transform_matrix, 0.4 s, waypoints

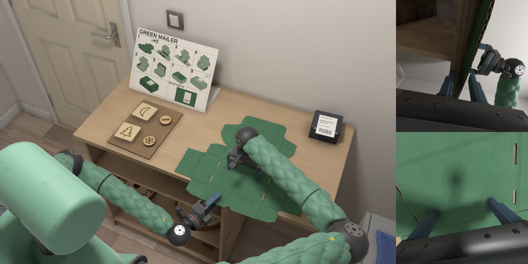R 785 -174 895, 1 0 -100, 1 100 0, 110. L 633 -126 882, 95 -32 1, -1 -1 100, 30. Base. Camera -116 -422 2172, 60 30 -75, 43 -90 -2
right matrix: -1.000 0.006 0.008 0.785 0.006 1.000 0.000 -0.174 -0.008 0.000 -1.000 0.895; gripper: 0.110
left matrix: 0.325 -0.007 0.946 0.633 0.946 -0.005 -0.325 -0.126 0.007 1.000 0.005 0.882; gripper: 0.030
base: 0.000 0.000 0.000

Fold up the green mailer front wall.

right matrix: -1.000 0.003 -0.002 0.782 0.003 1.000 -0.006 -0.174 0.002 -0.006 -1.000 0.887
left matrix: 0.325 -0.004 0.946 0.642 0.946 -0.006 -0.325 -0.128 0.007 1.000 0.001 0.882; gripper: 0.000
